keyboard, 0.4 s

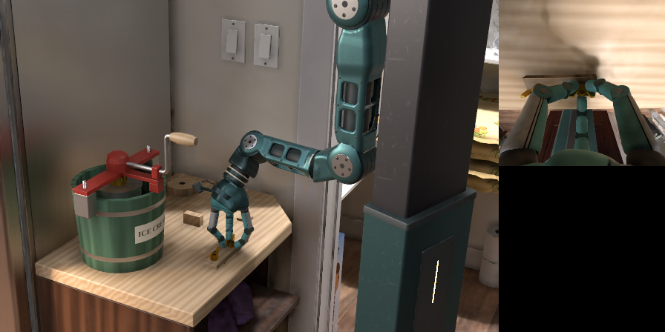R -30 913 1688, -1 100 0, 86 1 52, 19, tips 0 -15 153, 13 8 153, -20 12 152. Base. Camera 941, 1 39 92, 100 -2 0

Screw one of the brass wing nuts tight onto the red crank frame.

> x19 thumb 0 9 -5 index -11 -6 -8 middle 14 -8 -7
